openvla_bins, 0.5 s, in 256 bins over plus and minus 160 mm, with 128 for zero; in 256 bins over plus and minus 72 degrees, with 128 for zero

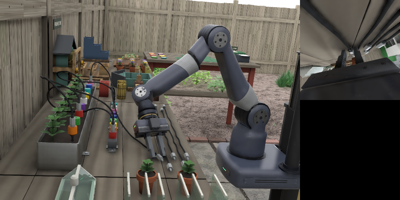R 25 179 1097, 23 86 -45, 92 -4 40, 26. Base. Camera 472, 7 -96 -26

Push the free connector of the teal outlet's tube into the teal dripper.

127 120 130 128 128 128 0 128 128 128
